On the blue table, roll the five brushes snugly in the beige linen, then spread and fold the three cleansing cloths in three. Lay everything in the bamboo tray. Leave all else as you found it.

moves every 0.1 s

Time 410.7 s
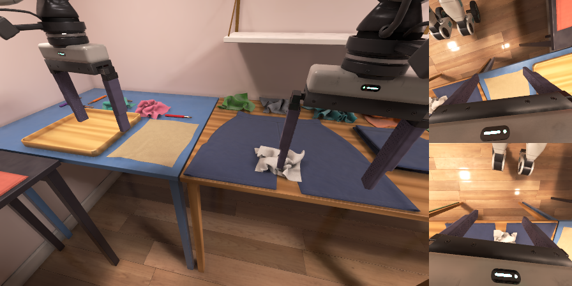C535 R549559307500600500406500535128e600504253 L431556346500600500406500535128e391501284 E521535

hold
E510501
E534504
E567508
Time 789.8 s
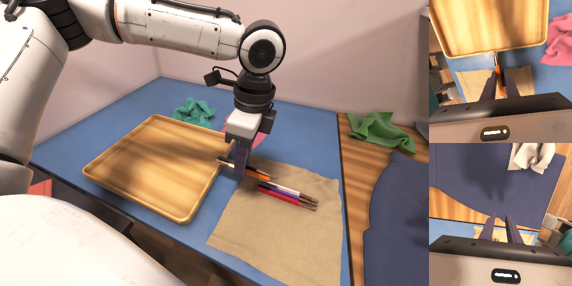C542 R596576286500600500458500409028e618510215 L519587319499600500542500591022e444509327 E532542

L539505487
L539505487
L537506487e537500495
L533508489
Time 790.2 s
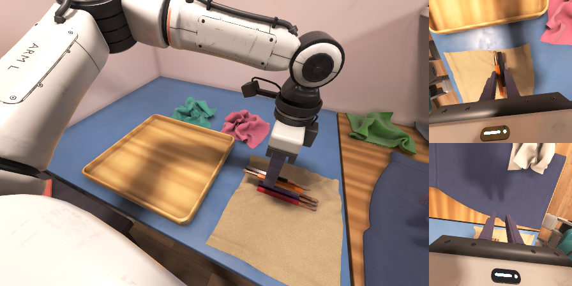C542 R596577286500600500458500409028e618510215 L536589313499600500542501591022e462509326 E532542

L528510491
L520511493
L512512496
L506511498
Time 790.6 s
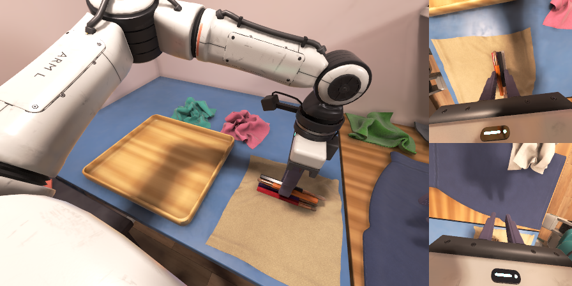C542 R596577286500600500458500409028e618510215 L544594310499600500542500591022e471512324 E532542

L503510499
L501507500
L500505500
hold
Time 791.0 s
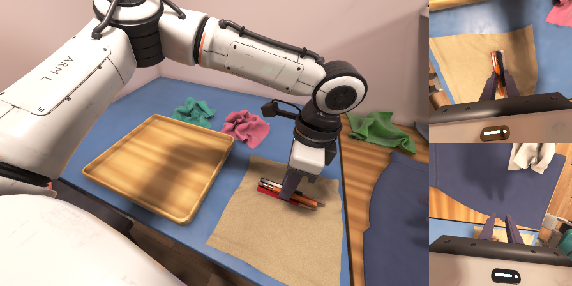C542 R596577286500600500458500409028e618510215 L544597310500600500542500591022e472514324 E532542

hold
hold
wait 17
L500500500500500500507
hold
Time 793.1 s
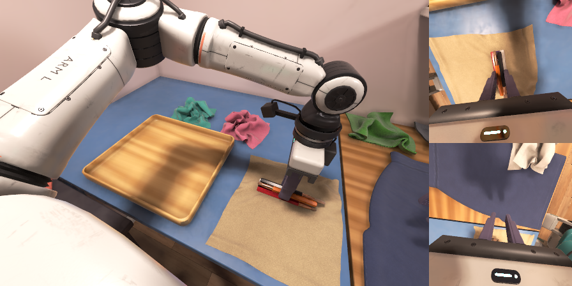C542 R596577286500600500458500409028e618510215 L544597310500600500542500591022e472514324 E532542

hold
hold
hold
hold
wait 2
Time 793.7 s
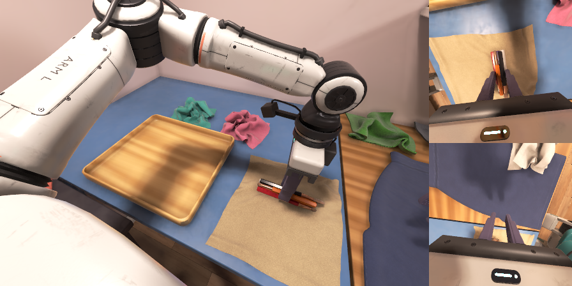C542 R596577286500600500458500409028e618510215 L544597310500600500542500591029e472514324 E532542

R499500503 L500497500
R498501505 L500494500
R496503509 L500490502
R495504513 L499487504e497492498
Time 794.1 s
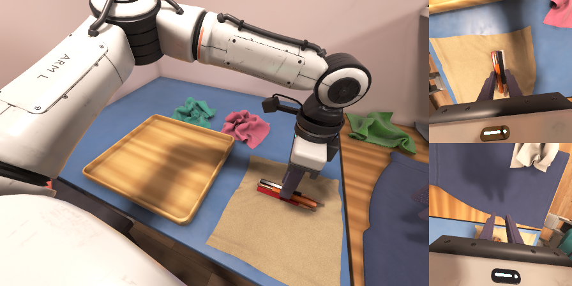C542 R594578289500600500458500409028e617511217 L544594311500600500542500591029e472513324 E532542

R492506519 L497487508e494493499
R487509524 L495488513e491496501
R483512529 L493490521e490498502
R481514532e483503532 L492494526
